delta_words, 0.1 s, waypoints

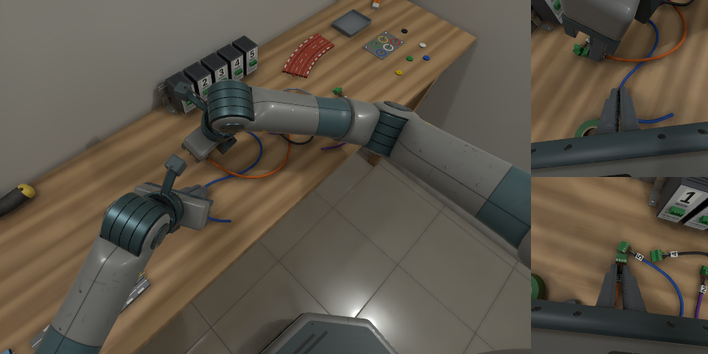R -124 610 410, -33 91 26, 63 0 78, 10. L -118 611 303, 16 79 59, 96 0 -27, 5. Base. Camera 627, 4 87 49, 100 -5 0

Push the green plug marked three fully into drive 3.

R right 3 up 15 away 7 close 9 L down 1 near 1 tipaway 0 close 4 B500499500
